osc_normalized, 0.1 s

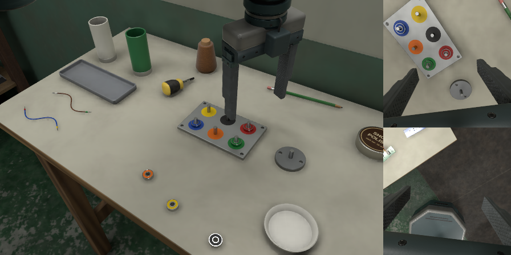R 710 4 1017, 0 0 -100, 0 -100 0, 128. L 662 612 894, 0 0 -100, 97 26 0, 104. Camera 453 177 1293, 13 70 -70, 97 -23 -5

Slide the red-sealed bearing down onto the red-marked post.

[0.000, 0.000, 0.000, 0.000, 0.000, 0.000, -1.00, 0.010, -0.039, 0.041, -0.001, -0.005, -0.002, -1.00]
